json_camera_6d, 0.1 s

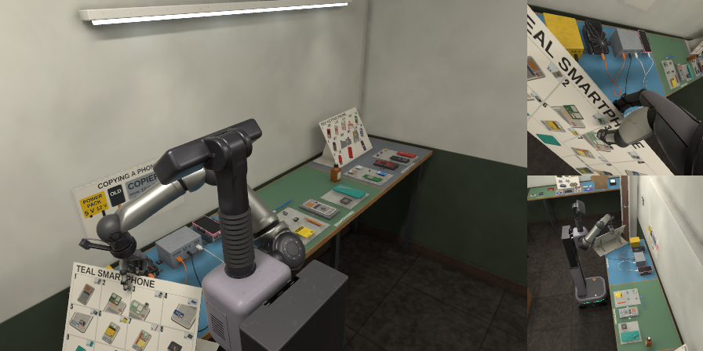R -365 297 967, -6 99 9, 30 -6 95, 33, tips 13 16 105, 20 62 106, 5 62 105, -8 34 55. Base. Camera 917, -5 -90 -44
{"arm": {"position": [-0.365, 0.297, 0.967], "rotation": [-0.952, -0.087, 0.293, 0.299, -0.064, 0.952], "gripper": 0.033, "thumb": [0.013, 0.016, 0.105], "index": [0.020, 0.062, 0.106], "middle": [0.005, 0.062, 0.105], "ring": [-0.008, 0.034, 0.055]}, "base": [0.000, 0.000, 0.000]}

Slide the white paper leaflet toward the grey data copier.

{"arm": {"position": [-0.365, 0.300, 0.968], "rotation": [-0.952, -0.087, 0.292, 0.298, -0.064, 0.952], "gripper": 0.034, "thumb": [0.013, 0.016, 0.105], "index": [0.020, 0.062, 0.106], "middle": [0.005, 0.063, 0.105], "ring": [-0.008, 0.033, 0.055]}, "base": [0.000, 0.000, 0.000]}
